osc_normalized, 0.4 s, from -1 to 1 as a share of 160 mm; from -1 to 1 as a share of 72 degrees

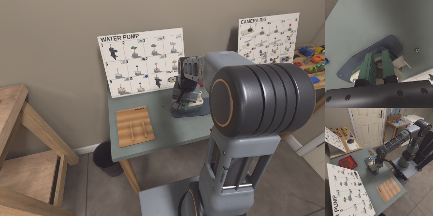R 432 -53 97, 0 0 -100, 50 86 0, 15. Base. Head -14 49. Camera 16 147 590, 64 -16 -75, -25 -97 0

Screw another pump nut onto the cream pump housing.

[-0.010, -0.043, 0.003, 0.002, -0.003, 0.439, 1.00, 0.000, 0.000, 0.000, 0.000, 0.000]
